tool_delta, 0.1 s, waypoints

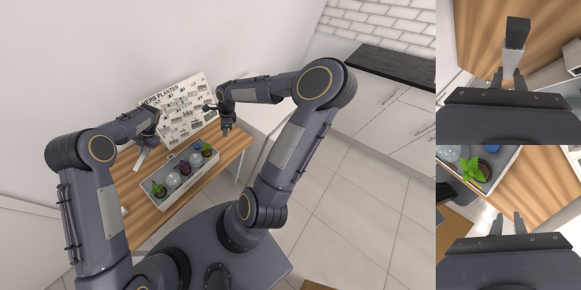R 34 542 476, 0 100 -1, -4 1 100, 24. L -364 601 388, -37 88 -29, 91 28 -30, 23. Base. Camera 709, 0 81 59, 100 0 0

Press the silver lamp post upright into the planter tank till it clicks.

R462531513499500501500 L494514473500510484490 B500500500
